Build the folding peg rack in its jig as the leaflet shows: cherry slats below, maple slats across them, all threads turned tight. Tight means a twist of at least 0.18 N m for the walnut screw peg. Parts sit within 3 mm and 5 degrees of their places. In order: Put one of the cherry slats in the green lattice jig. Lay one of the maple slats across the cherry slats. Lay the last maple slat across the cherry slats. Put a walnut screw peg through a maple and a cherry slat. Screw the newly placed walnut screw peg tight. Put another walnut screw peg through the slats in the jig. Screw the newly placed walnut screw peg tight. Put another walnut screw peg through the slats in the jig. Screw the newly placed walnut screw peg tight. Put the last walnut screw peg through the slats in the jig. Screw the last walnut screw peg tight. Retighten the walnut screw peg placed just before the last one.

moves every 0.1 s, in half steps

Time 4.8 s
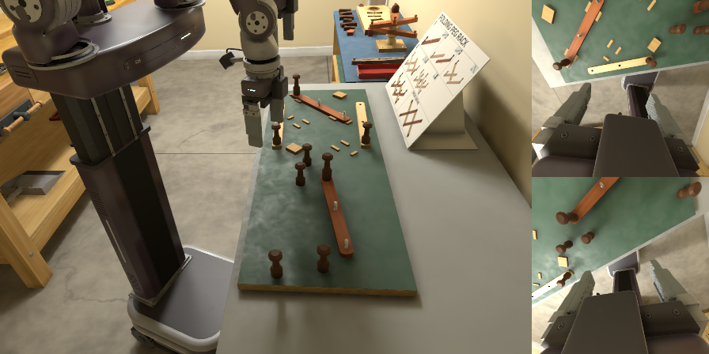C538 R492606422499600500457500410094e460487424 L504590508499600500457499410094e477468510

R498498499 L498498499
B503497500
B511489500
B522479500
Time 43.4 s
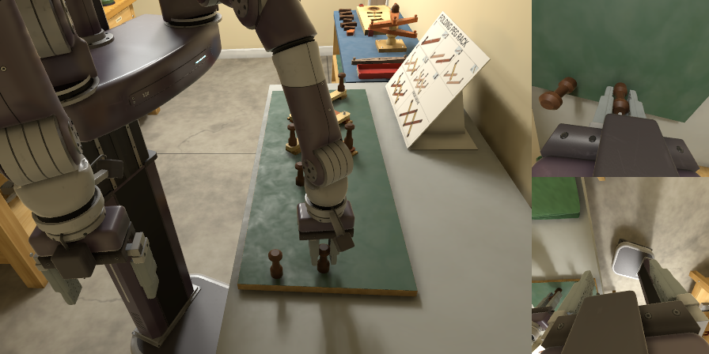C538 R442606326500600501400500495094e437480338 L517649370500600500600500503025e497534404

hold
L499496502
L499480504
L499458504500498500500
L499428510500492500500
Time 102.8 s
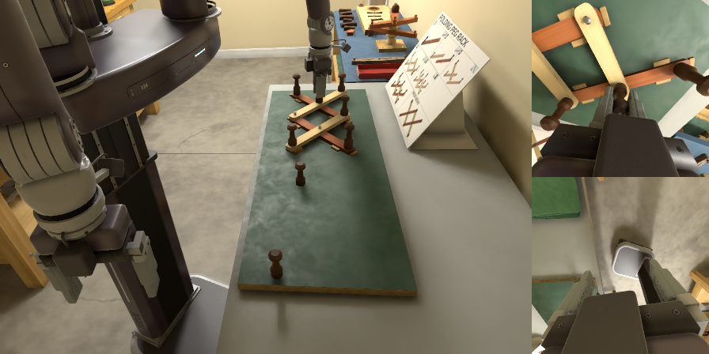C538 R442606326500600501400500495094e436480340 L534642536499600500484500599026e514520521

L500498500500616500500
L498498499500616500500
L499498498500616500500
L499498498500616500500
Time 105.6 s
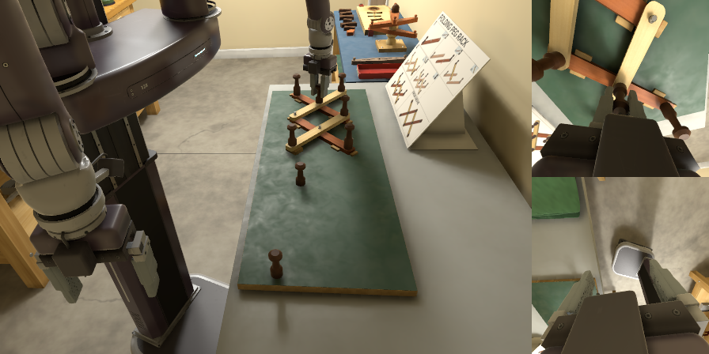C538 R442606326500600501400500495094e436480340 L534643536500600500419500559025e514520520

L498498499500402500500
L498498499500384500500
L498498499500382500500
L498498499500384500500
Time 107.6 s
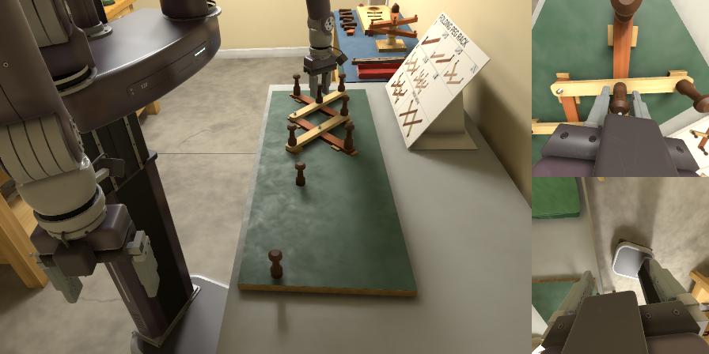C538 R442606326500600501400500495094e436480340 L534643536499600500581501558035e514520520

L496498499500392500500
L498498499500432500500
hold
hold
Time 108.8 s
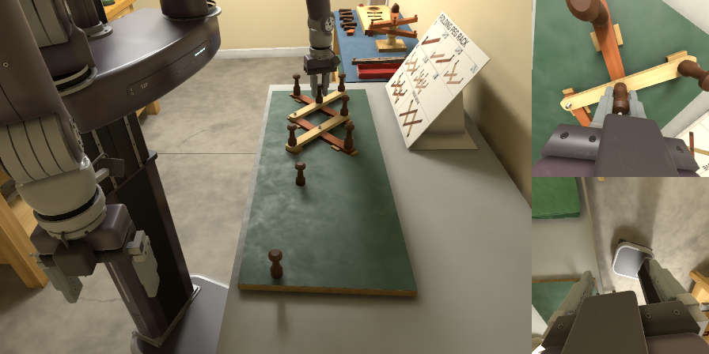C538 R442606326500600501400500495094e436480340 L534643536499600500598501520025e514520520

L498498499500594500500
L498498499500594500500
L498498499500596500500
L498498499500596500500
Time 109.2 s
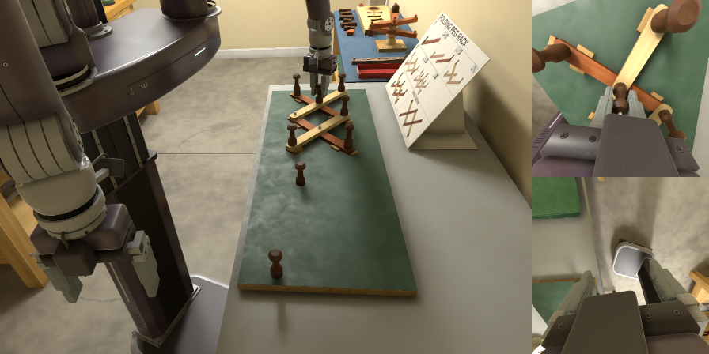C538 R442606326500600501400500495094e436480340 L534643536499600500581500442025e514520520

L498498499499592502500
L498498499499572502500
L498498499500550500500
L498498499500540500500
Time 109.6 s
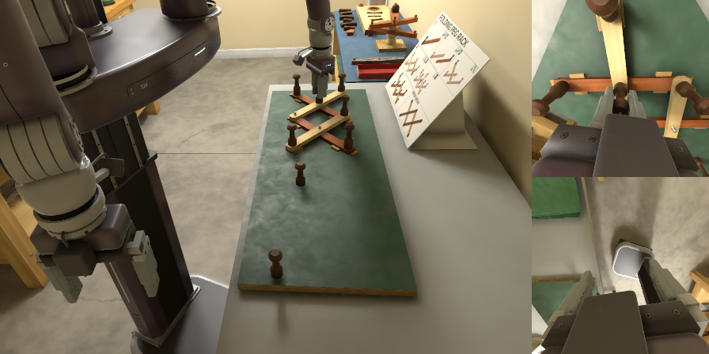C538 R442606326500600501400500495094e436480340 L534643536499600500539500408025e514520520

L498498499500540500500
L498498499500540500500
L498498499500538500500
L498498499500538500500
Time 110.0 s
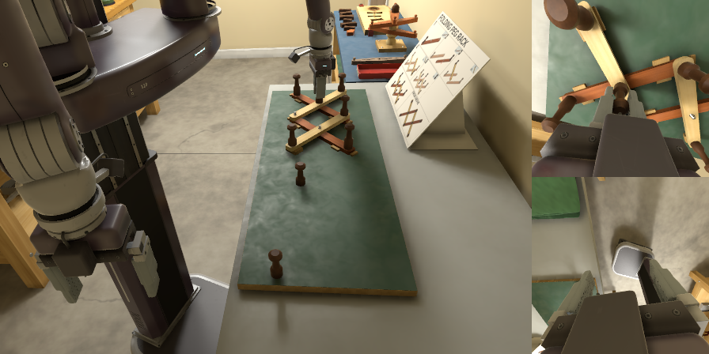C538 R442606326500600501400500495094e436480340 L534643536499600500509500400025e514520520

L498498499500538500500
L498498499500540500500
L498498499500540500500
L498498499500538500500
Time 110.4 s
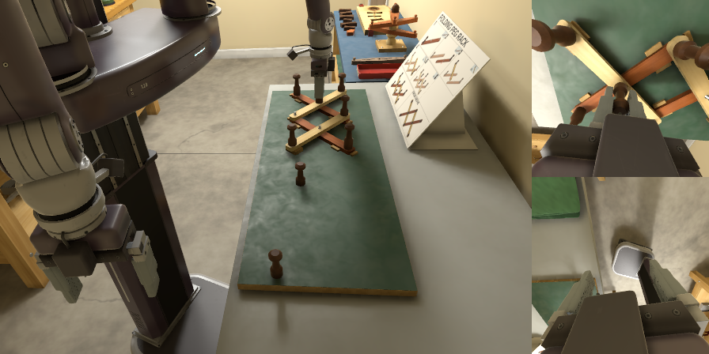C538 R442606326500600501400500495094e436480340 L534643536500600500479500402025e514520520

L498498499499538502500
L498498499499540502500
L499498498500538500500
L499498498500528500500
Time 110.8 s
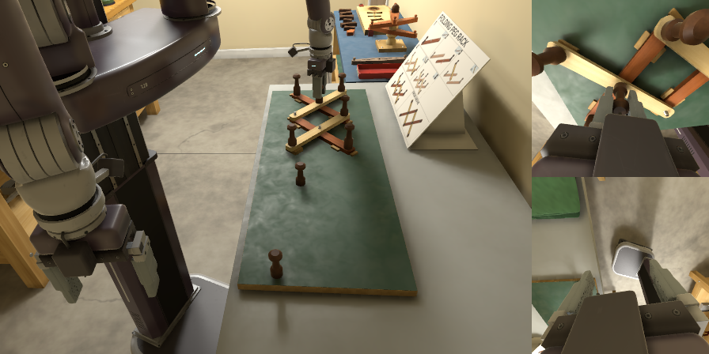C538 R442606326500600501400500495094e436480340 L534643536499600500455500411025e514520520

L498498499500520500500
L498498499500498500500
hold
hold
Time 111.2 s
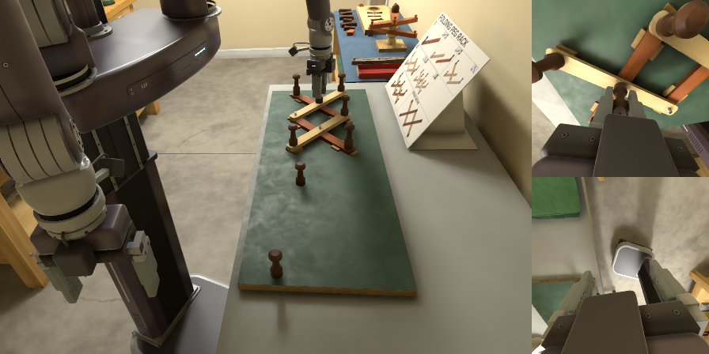C538 R442606326500600501400500495094e436480340 L534643536499600500448500414025e514520520

hold
hold
L498498499500512500500
L498498499500524500500
L498498499500530500500
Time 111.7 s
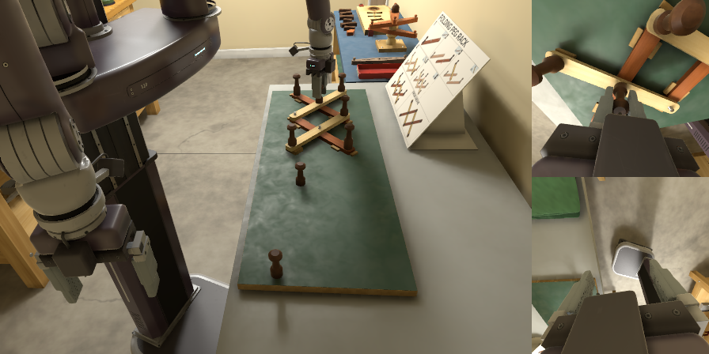C538 R442606326500600501400500495094e436480340 L534643536499600500442500419025e514520520

L498498499500530500500
L498498499500524500500
L498498499500516500500
L498498499500512500500
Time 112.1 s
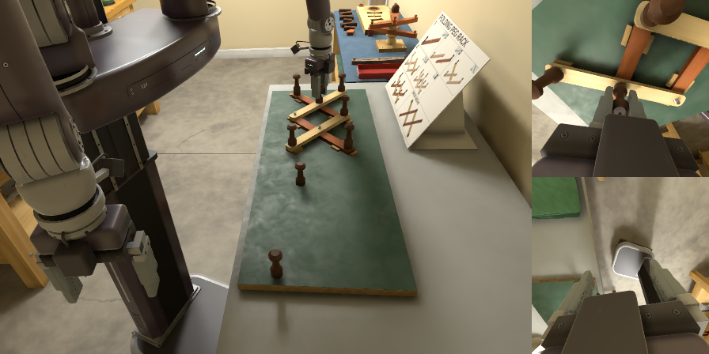C538 R442606326500600501400500495094e436480340 L534643536499600500430500429026e514520520

L498498499500512500500
L498498499500512500500
L498498499500512500500
L498498499500512500500
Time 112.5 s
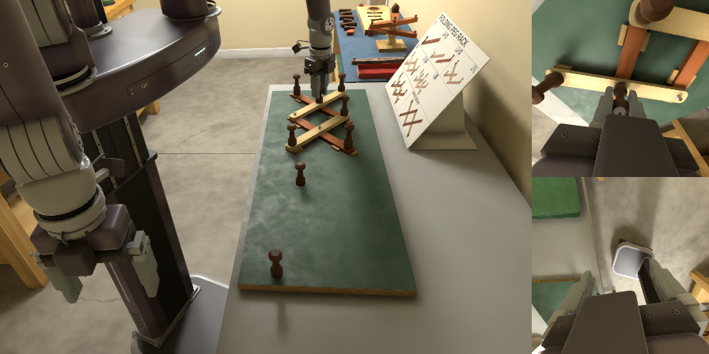C538 R442606326500600501400500495094e436480340 L534643536499600500425499434026e514520520

L498498499500512500500
L498498499500512500500
L498498499501512498500
L498498499501512498500
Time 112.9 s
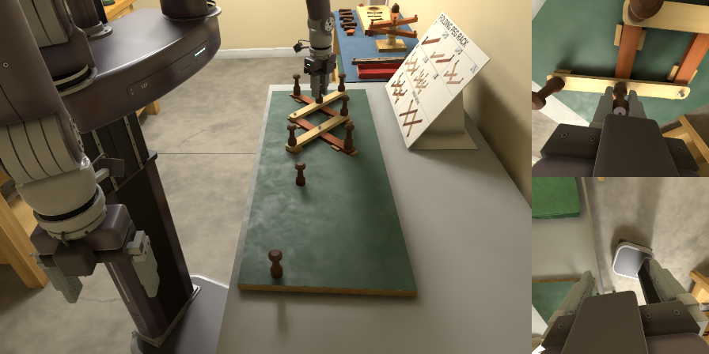C538 R442606326500600501400500495094e436480340 L534643536499600500420500441026e514520520

L498498499500512500500
L498498499500518500500
L498498499500526500500
L498498499500530500500
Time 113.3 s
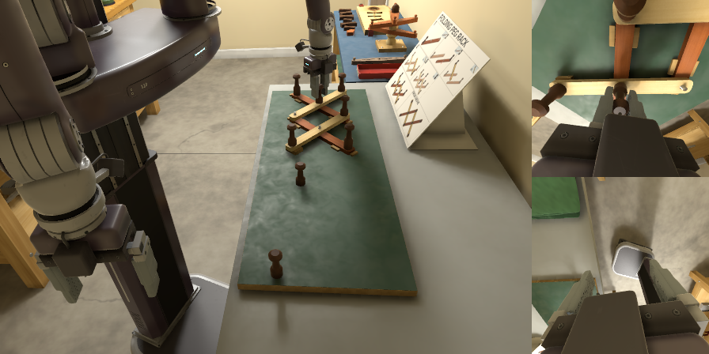C538 R442606326500600501400500495094e436480340 L534643536500600500412500452025e514520520

L498498499500532500500
L498498499500532500500
L498498499500530500500
L498498499500520500500
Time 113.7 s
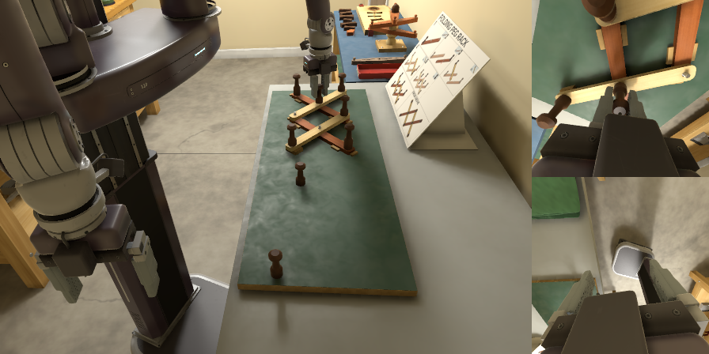C538 R442606326500600501400500495094e436480340 L534643536499600500404500472026e514520520

hold
hold
L498498499500502500521
L498494499
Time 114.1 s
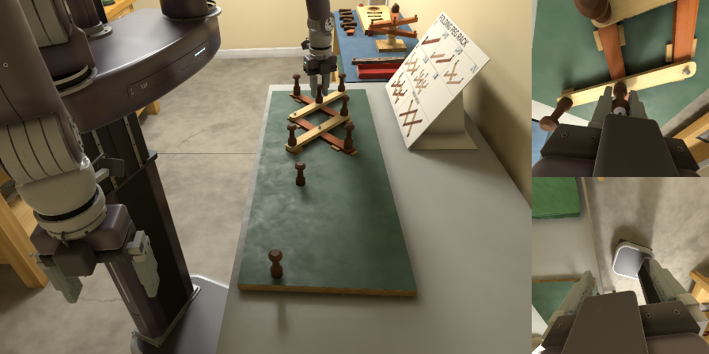C538 R442606326500600501400500495094e436480340 L534643536499600500403499475043e514520520

L498480499
L497460497500498500500
L496428491500484500500
L496408476500472500500
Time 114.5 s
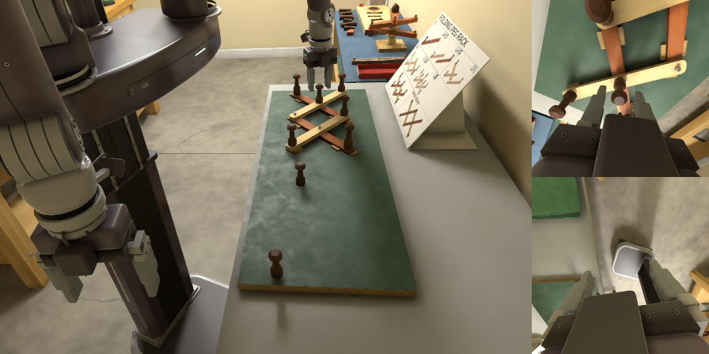C538 R442606327500600500400500495094e436480340 L534634535500600500405500470047e513512519

L491428437498462499500
L487462399498454499500
L484486379498450501500
L486496373498450501500
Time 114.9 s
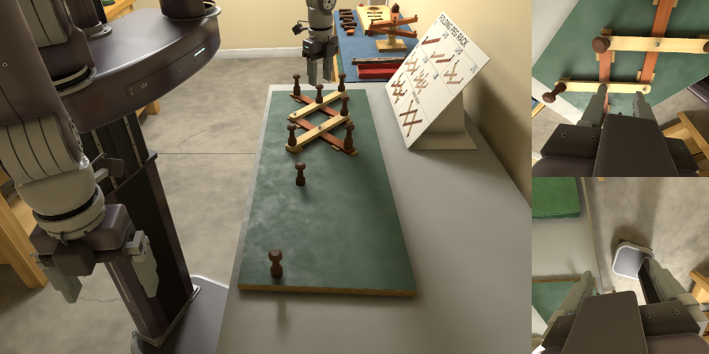C538 R442606326500600500400500495094e436480340 L532624516500600500419500441047e514499507

L486498373498450501500
L483498375498450499500
Re501500498 L483498375500450500500e511494401
L483498375499450502500
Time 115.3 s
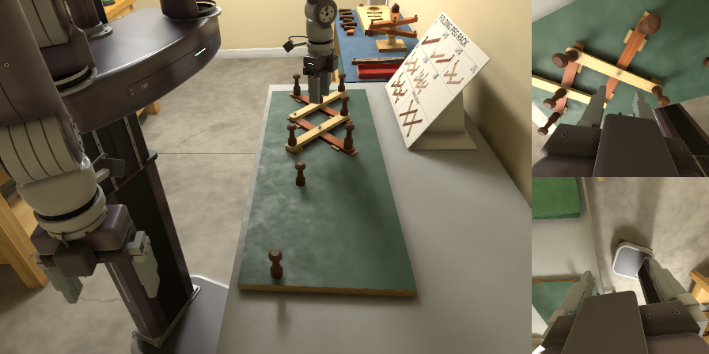C538 R442606326500600500400500495094e436480340 L529624492500600500443500418047e520497488

L485498375499450502500
L485496377498452501500
L481496376498452499500e463500394
L477496375498450499500e467498395
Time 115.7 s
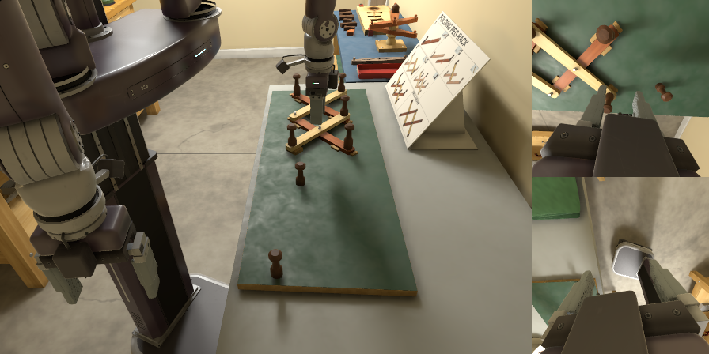C538 R442606326500600501400500495094e436480340 L525624466499600501477501403047e517497463

L475496375496450499500e468500398
L473498376496450501500
L468500377496450501500
L466498378496450499500
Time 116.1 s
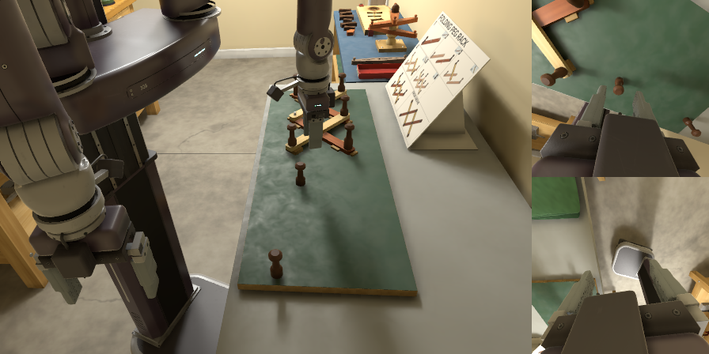C538 R442606326500600501400500495094e436480340 L517624435500600502519502402047e511497439

L464498378496452499500
L461498379498452501500
L459498378498450501500
Re499502502 L457498374498448499500e388536493
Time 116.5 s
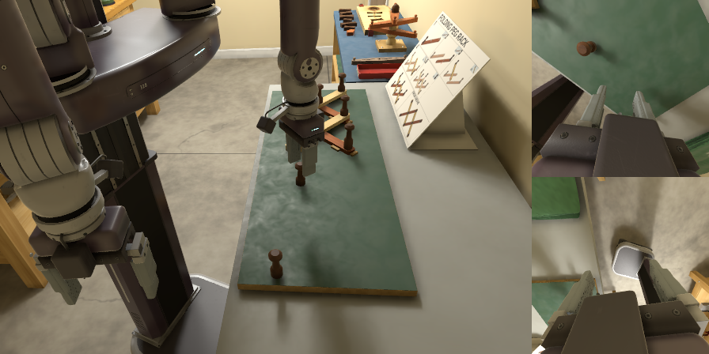C538 R442606326500600501400500495094e436480339 L509624410500600501553501416047e503497417

Re494504507 L459498372499450502500e390544508
Re494502507 L459496380505450505500e406552511
L462492375510450509500
Re503502497 L465500374515452513500e427576509
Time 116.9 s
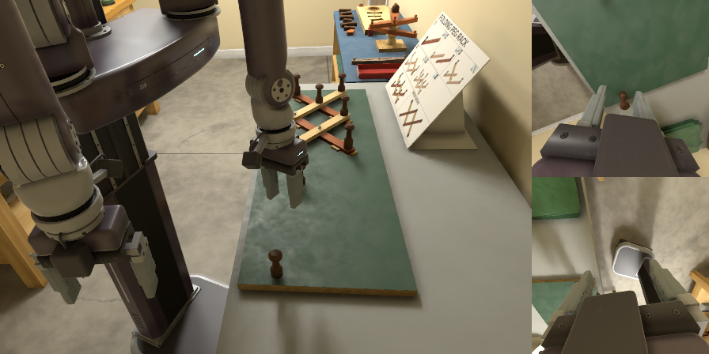C538 R442606326500600501400500495094e436480339 L499625385507599492581490442047e488499406

L473526389518456518500
Re496502505 L448548402515454529500e457622513
L446560425506464531500
Re496504505 L477550479502486523500e497596541
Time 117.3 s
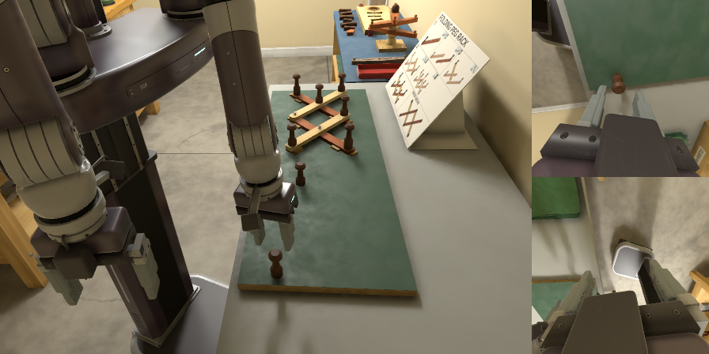C538 R442606326500600501400500495094e436480339 L494634368508600501594493465047e480514398

L501520498e508560552
Le507548556
Le508538554
Le506544554
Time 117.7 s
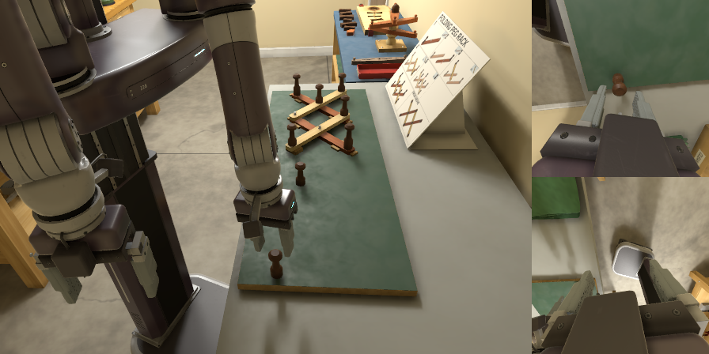C538 R442606326500600501400500495094e436480340 L494637368508600500594492467047e480516397

Le506542554
Le506542554
Le525510507
Le525510507
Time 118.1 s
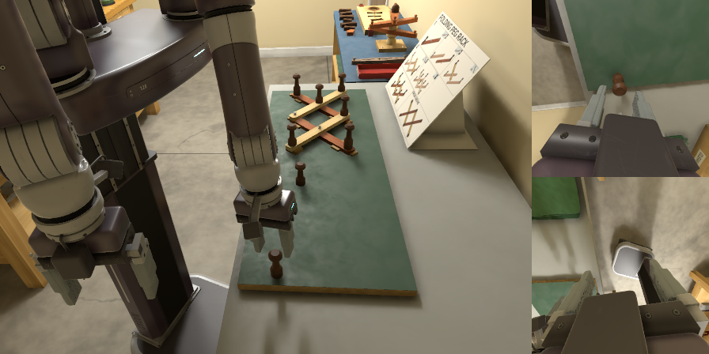C538 R442606326500600501400500495094e436480340 L494637368508600500594492467047e480516397

L499498504500500500500
hold
hold
hold
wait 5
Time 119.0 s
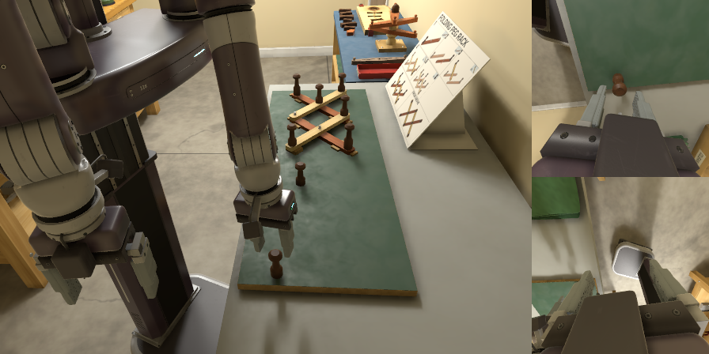C538 R442606326500600501400500495094e436480340 L494637368508600500594492467047e480516397

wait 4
L499498502
L500498500498500499500
L503498497497500497500
L509496490493498494500
L513496483490498493500
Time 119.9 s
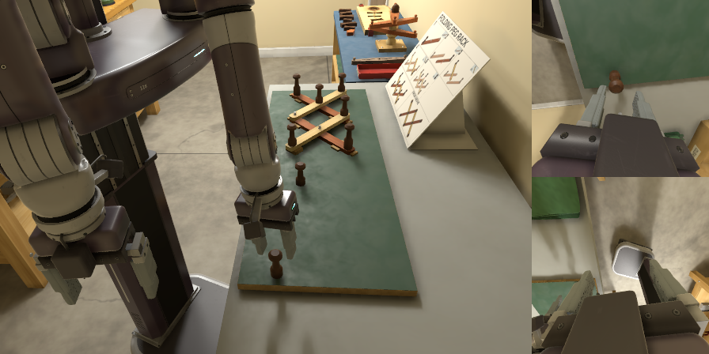C538 R442606326500600501400500495094e436480340 L495637366511599497594488468047e480516397

L513494475488500492500
L512492466484500491500
L509490459479500492500
L502490455476500495500
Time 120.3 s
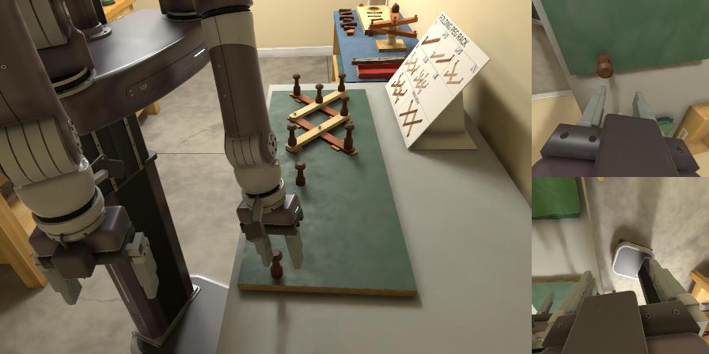C538 R442606326500600501400500495094e436480340 L498636359516598486593480469047e479517397

L491488452475500501500
L477486450474502505500
L467488453476506510500
L467488464479506515500
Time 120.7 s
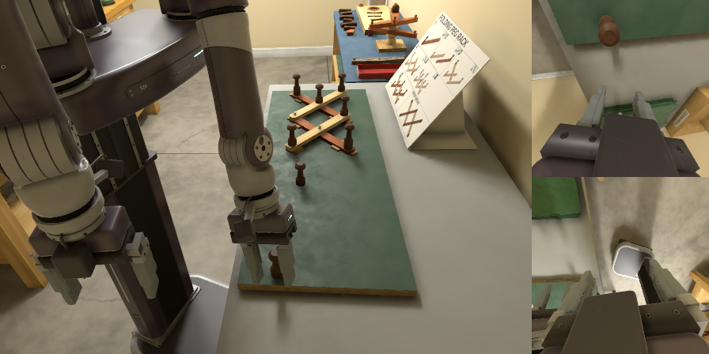C538 R442606326500600501400500495094e436480340 L494633347512594469593479471047e478517397

L469490477485506517500
L472492490493508519500
L472496503501508519500e507500504
Re501498496 L472498517507508519500e504506514
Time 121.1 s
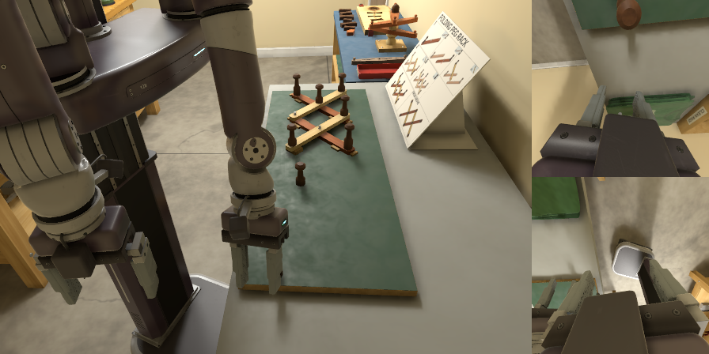C538 R442606326500600501400500495094e436480340 L487632344498593463594489468047e479516397

L477502529512506516500
L487508540518504511500
L496506545519504507500e510498503
L504506551522502502500e509498505
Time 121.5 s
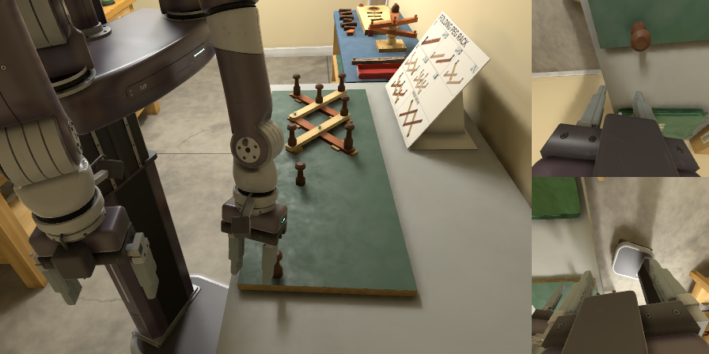C538 R442606326500600501400500495094e436480340 L484634352488596476593503464047e481516398

L512506553523500498500e506500502
L519504551522498494500e508500502
L524504546521498491500e505498504
L526502541517498490500e504500501
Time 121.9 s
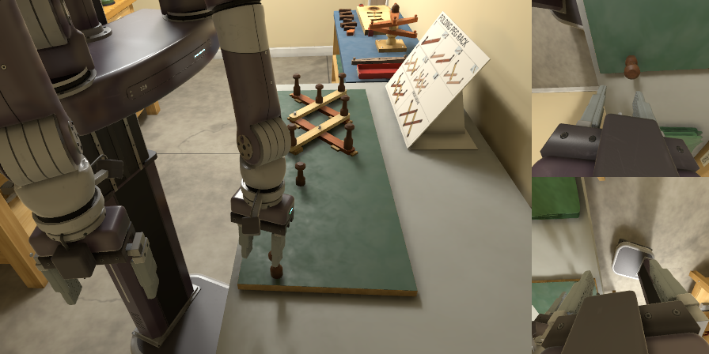C538 R442606326500600501400500495094e436480340 L489635362492599492594504465047e482516399

L526500534513498489500e504500501
L521498529511496489500e502500501
L517496521508496492500e500500500
L511498513505498495500e500500500
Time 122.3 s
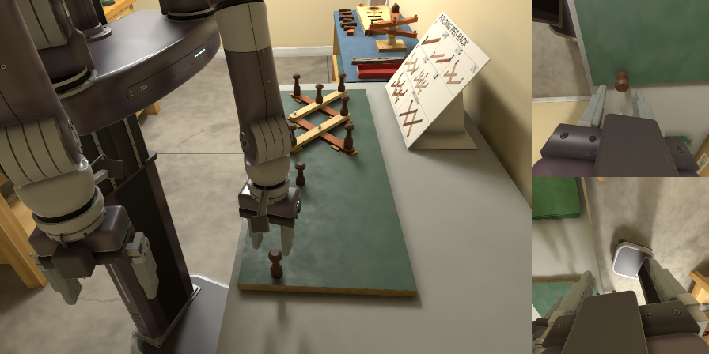C538 R442606326500600501400500495094e436480340 L493635367499600500595501468047e483515399

L504498507503500497500e499504498
Le484526535
Le486526536
L499498502e486524536
